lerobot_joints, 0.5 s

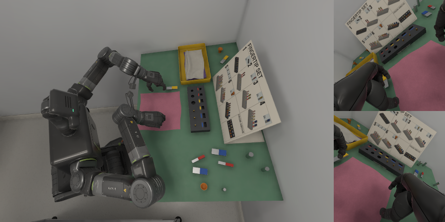R joints 127 32 -83 123 77 -101 111, 476 -69 84, 5 15 -99, 94 -34 0, 35, tips 15 13 124, 15 82 126, 7 43 74, -10 40 66, -21 39 60. L joints 111 41 -69 110 74 -86 46, 549 111 83, 1 0 -100, -93 37 -1, 35, tips 15 -12 124, 15 -81 125, 6 -43 74, -10 -40 66, -21 -40 59. Torso joints 116. Base. Camera 502 -440 846, 5 46 -89, 92 -37 -14
{"right_j1.pos": 126.7, "right_j2.pos": 31.5, "right_j3.pos": -83.1, "right_j4.pos": 122.5, "right_j5.pos": 76.6, "right_j6.pos": -100.8, "right_j7.pos": 110.8, "right_grip.pos": 36, "right_thumb_x.pos": 14.9, "right_thumb_y.pos": 12.6, "right_thumb_z.pos": 124.5, "right_index_x.pos": 15.0, "right_index_y.pos": 81.6, "right_index_z.pos": 125.8, "right_middle_x.pos": 6.6, "right_middle_y.pos": 43.3, "right_middle_z.pos": 73.8, "right_ring_x.pos": -9.8, "right_ring_y.pos": 39.9, "right_ring_z.pos": 65.9, "right_little_x.pos": -21.4, "right_little_y.pos": 38.7, "right_little_z.pos": 59.6, "left_j1.pos": 110.5, "left_j2.pos": 40.8, "left_j3.pos": -68.7, "left_j4.pos": 109.6, "left_j5.pos": 74.1, "left_j6.pos": -86.0, "left_j7.pos": 45.8, "left_grip.pos": 36, "left_thumb_x.pos": 14.8, "left_thumb_y.pos": -12.1, "left_thumb_z.pos": 124.5, "left_index_x.pos": 15.1, "left_index_y.pos": -80.8, "left_index_z.pos": 125.0, "left_middle_x.pos": 5.7, "left_middle_y.pos": -43.1, "left_middle_z.pos": 73.9, "left_ring_x.pos": -9.8, "left_ring_y.pos": -40.5, "left_ring_z.pos": 65.6, "left_little_x.pos": -21.5, "left_little_y.pos": -39.5, "left_little_z.pos": 59.1, "t1.pos": 116.1, "forward.pos": 0.0, "left.pos": 0.0, "turn_left.pos": 0.0}

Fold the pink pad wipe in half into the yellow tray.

{"right_j1.pos": 123.0, "right_j2.pos": 31.3, "right_j3.pos": -85.6, "right_j4.pos": 126.6, "right_j5.pos": 72.1, "right_j6.pos": -100.4, "right_j7.pos": 117.0, "right_grip.pos": 36, "right_thumb_x.pos": 15.0, "right_thumb_y.pos": 12.4, "right_thumb_z.pos": 124.4, "right_index_x.pos": 15.0, "right_index_y.pos": 81.7, "right_index_z.pos": 125.8, "right_middle_x.pos": 6.5, "right_middle_y.pos": 43.3, "right_middle_z.pos": 73.5, "right_ring_x.pos": -9.8, "right_ring_y.pos": 40.0, "right_ring_z.pos": 65.9, "right_little_x.pos": -21.2, "right_little_y.pos": 38.6, "right_little_z.pos": 59.6, "left_j1.pos": 106.3, "left_j2.pos": 42.6, "left_j3.pos": -69.8, "left_j4.pos": 112.8, "left_j5.pos": 71.0, "left_j6.pos": -82.8, "left_j7.pos": 46.0, "left_grip.pos": 37, "left_thumb_x.pos": 14.9, "left_thumb_y.pos": -11.9, "left_thumb_z.pos": 124.5, "left_index_x.pos": 15.1, "left_index_y.pos": -81.0, "left_index_z.pos": 125.0, "left_middle_x.pos": 5.7, "left_middle_y.pos": -43.2, "left_middle_z.pos": 73.7, "left_ring_x.pos": -9.8, "left_ring_y.pos": -40.5, "left_ring_z.pos": 65.8, "left_little_x.pos": -21.3, "left_little_y.pos": -39.5, "left_little_z.pos": 59.1, "t1.pos": 116.1, "forward.pos": 0.0, "left.pos": 0.0, "turn_left.pos": 0.0}
